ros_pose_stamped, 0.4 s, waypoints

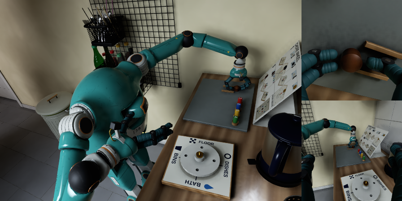R 344 -217 353, 22 97 -7, 98 -22 4, 126, tips 0 -75 146, 12 74 147, -12 74 147. L 519 504 19, 0 0 -100, -96 -29 0, 44, tips 0 31 129, 12 -30 130, -12 -30 131. Base. Camera 616 -606 777, -43 68 -59, 89 44 -15
right_pose: {position: {x: 0.3437, y: -0.2173, z: 0.3531}, orientation: {x: -0.562, y: -0.469, z: -0.540, w: 0.415}}
right_gripper: {position: 0.1261}
right_thumb: {thumb_x: 0.0000, thumb_y: -0.0749, thumb_z: 0.1456}
right_index: {index_x: 0.0115, index_y: 0.0736, index_z: 0.1467}
right_middle: {middle_x: -0.0115, middle_y: 0.0736, middle_z: 0.1467}
left_pose: {position: {x: 0.5188, y: 0.5038, z: 0.0193}, orientation: {x: 0.805, y: -0.594, z: -0.002, w: 0.001}}
left_gripper: {position: 0.0436}
left_thumb: {thumb_x: 0.0000, thumb_y: 0.0311, thumb_z: 0.1294}
left_index: {index_x: 0.0115, index_y: -0.0296, index_z: 0.1301}
left_middle: {middle_x: -0.0115, middle_y: -0.0297, middle_z: 0.1306}
base: {forward: 0.0000, left: 0.0000, turn_left: 0.000}

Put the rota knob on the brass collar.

right_pose: {position: {x: 0.3437, y: -0.2173, z: 0.3530}, orientation: {x: -0.562, y: -0.469, z: -0.540, w: 0.415}}
left_pose: {position: {x: 0.5189, y: 0.5040, z: 0.0170}, orientation: {x: 0.805, y: -0.594, z: -0.002, w: 0.001}}
left_gripper: {position: 0.0319}
left_thumb: {thumb_x: 0.0000, thumb_y: 0.0241, thumb_z: 0.1294}
left_index: {index_x: 0.0115, index_y: -0.0246, index_z: 0.1301}
left_middle: {middle_x: -0.0115, middle_y: -0.0247, middle_z: 0.1306}
base: {forward: 0.0000, left: -0.0001, turn_left: 0.000}
